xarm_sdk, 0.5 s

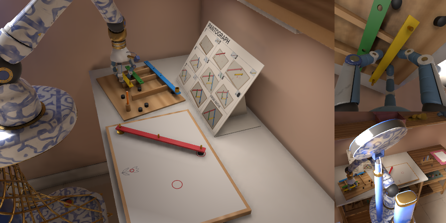R 442 292 43, 0 0 -100, -98 -18 0, 34, tips 0 -25 147, 22 13 146, -21 12 146. Base. Camera 304 -838 705, 23 76 -61, 95 -30 -2
arm.set_servo_cartesian([441.5, 291.9, 43.1, 180.0, 0.3, -79.8])
arm.set_gripper_position(204)
arm.move_thumb(0.0, -25.3, 146.6)
arm.move_index(21.7, 12.8, 146.3)
arm.move_middle(-21.4, 12.2, 146.1)
base.move(0.0, 0.0, 0.0)

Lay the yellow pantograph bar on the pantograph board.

arm.set_servo_cartesian([441.4, 291.5, 43.2, 180.0, 0.3, -79.8])
arm.set_gripper_position(145)
arm.move_thumb(0.0, -21.9, 146.8)
arm.move_index(16.3, 9.1, 146.4)
arm.move_middle(-16.6, 9.7, 146.2)
base.move(-0.2, 0.0, 0.0)
